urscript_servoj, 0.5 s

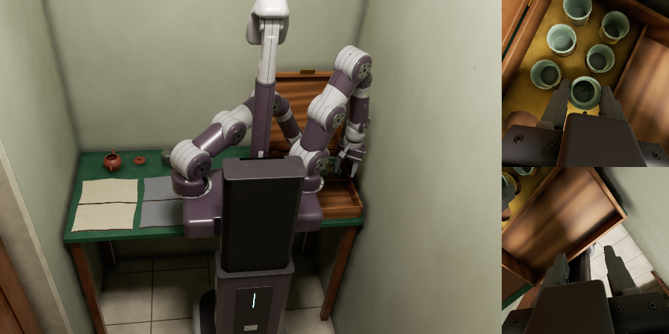R joints 58 16 0 148 0 16 -28, 181 -382 211, -1 1 -100, -50 -87 -1, 51. L joints -56 69 -7 87 72 9 -87, 358 -308 80, 14 -46 -87, -96 -28 0, 42. Torso joints 739. Base. Camera -1055 196 1350, 74 -13 -66, -13 -99 6
servoj([1.0131, 0.2834, 0.0074, 2.5817, 0.0080, 0.2813, -0.4965]) # right
rq_move(116) # right
servoj([-0.9730, 1.2109, -0.1255, 1.5187, 1.2479, 0.1551, -1.5241]) # left
rq_move(140) # left
set_torso([0.739])
set_base([0.000, 0.000, 0.0000])

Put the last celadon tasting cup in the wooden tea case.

servoj([-0.9749, 1.2241, -0.0897, 1.4861, 1.3439, 0.1501, -1.6204]) # left
rq_move(148) # left
